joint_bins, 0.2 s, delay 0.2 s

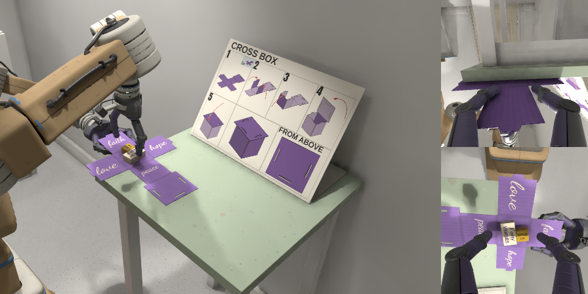R joints 111 -2 -110 74 -70 24 79, 436 -51 858, 0 8 -100, 1 100 8, 78, tips 0 -47 146, 0 48 146. L joints 56 18 -77 45 -27 61 -58, 464 18 798, -1 -100 0, 100 -1 0, 56, tips 0 38 146, 0 -35 146. Torso joints 402. Base. Camera -85 -808 1454, 64 54 -55, 68 -73 7

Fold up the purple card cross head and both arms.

128 128 128 128 128 128 128 158 128 128 128 128 128 128 126 131 130 135 127 124 127 137 128 128 128 128 128 128 128 128 128 128
